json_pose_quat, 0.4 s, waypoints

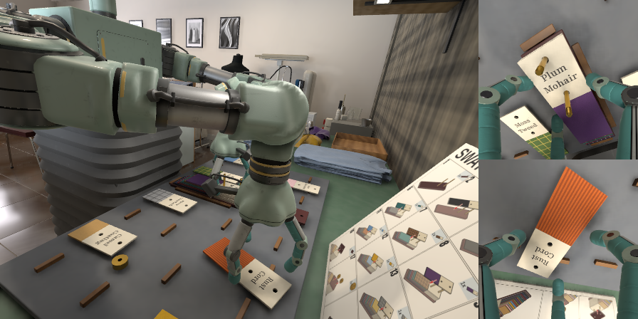R 609 -184 49, 0 0 -100, 29 96 0, 92, tips 0 -55 147, 47 27 147, -47 27 147. L 431 25 51, 0 0 -100, 0 -100 0, 73, tips 0 48 146, 36 -23 146, -36 -23 146. Base. Camera 693 -481 330, -39 86 -34, 90 44 8
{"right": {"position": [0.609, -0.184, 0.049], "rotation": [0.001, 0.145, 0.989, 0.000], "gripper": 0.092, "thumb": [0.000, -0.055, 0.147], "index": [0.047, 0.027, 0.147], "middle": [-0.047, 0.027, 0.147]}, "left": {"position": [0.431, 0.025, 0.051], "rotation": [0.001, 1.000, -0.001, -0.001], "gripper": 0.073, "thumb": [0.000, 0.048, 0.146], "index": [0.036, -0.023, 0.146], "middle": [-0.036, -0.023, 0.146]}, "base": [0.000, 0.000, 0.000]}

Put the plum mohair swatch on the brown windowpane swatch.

{"right": {"gripper": 0.093, "index": [0.047, 0.028, 0.147]}, "left": {"position": [0.431, 0.025, 0.053], "gripper": 0.078, "thumb": [0.000, 0.051, 0.147], "index": [0.039, -0.024, 0.146], "middle": [-0.039, -0.024, 0.146]}, "base": [0.001, 0.000, 0.000]}
